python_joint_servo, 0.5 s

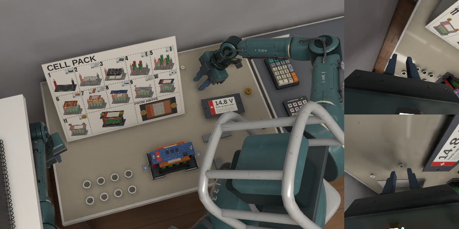R joints 72 59 -102 83 -72 43 117, 502 -297 830, 19 42 -89, -95 29 -7, 30. L joints 77 38 -84 68 81 -85 -162, 568 274 917, -1 0 -100, -20 -98 0, 26. Torso joints 437. Base. Camera 11 309 2144, 32 -31 -90, -67 -74 2
right.servo_j([1.263, 1.033, -1.772, 1.453, -1.250, 0.754, 2.047])
right.gripper.move(0.030)
left.servo_j([1.346, 0.664, -1.466, 1.187, 1.420, -1.479, -2.826])
left.gripper.move(0.026)
torso.move(0.437)
base.move(0.000, 0.000, 0.000)

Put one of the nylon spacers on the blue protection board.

right.servo_j([1.422, 0.910, -1.912, 1.450, -1.486, 0.975, 2.112])
left.servo_j([1.344, 0.662, -1.466, 1.185, 1.419, -1.476, -2.827])
torso.move(0.439)
